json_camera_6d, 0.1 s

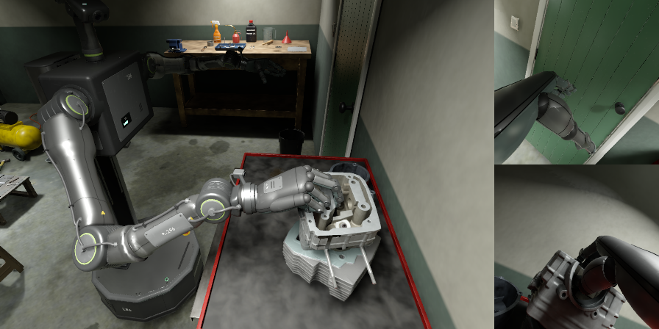R 180 78 612, 86 41 31, 51 -64 -58, 0, tips 18 50 146, 27 67 146, 7 63 144, -12 51 66, -26 50 60. L 140 -459 1479, 63 73 -26, -76 51 -40, 114, tips 18 13 147, 25 -124 148, 5 -124 149, -15 -125 145, -33 -123 122. Camera 600, -3 -83 -56
{"right": {"position": [0.180, 0.078, 0.612], "rotation": [0.037, -0.651, 0.758, 0.507, -0.642, -0.575], "gripper": 0.000, "thumb": [0.018, 0.050, 0.146], "index": [0.027, 0.067, 0.146], "middle": [0.007, 0.063, 0.144], "ring": [-0.012, 0.051, 0.066], "little": [-0.026, 0.050, 0.060]}, "left": {"position": [0.140, -0.459, 1.479], "rotation": [0.159, -0.450, -0.879, -0.761, 0.511, -0.400], "gripper": 0.114, "thumb": [0.018, 0.013, 0.147], "index": [0.025, -0.124, 0.148], "middle": [0.005, -0.124, 0.149], "ring": [-0.015, -0.125, 0.145], "little": [-0.033, -0.123, 0.122]}}

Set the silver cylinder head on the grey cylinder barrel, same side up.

{"right": {"position": [0.178, 0.080, 0.621], "rotation": [0.034, -0.655, 0.755, 0.509, -0.639, -0.577], "gripper": 0.000, "thumb": [0.023, 0.077, 0.133], "index": [0.026, 0.061, 0.144], "middle": [0.007, 0.060, 0.142], "ring": [-0.012, 0.051, 0.066], "little": [-0.025, 0.049, 0.061]}, "left": {"position": [0.139, -0.460, 1.479], "rotation": [0.158, -0.452, -0.878, -0.760, 0.512, -0.400], "gripper": 0.114, "thumb": [0.018, 0.013, 0.147], "index": [0.025, -0.124, 0.148], "middle": [0.005, -0.124, 0.149], "ring": [-0.015, -0.125, 0.145], "little": [-0.033, -0.123, 0.122]}}
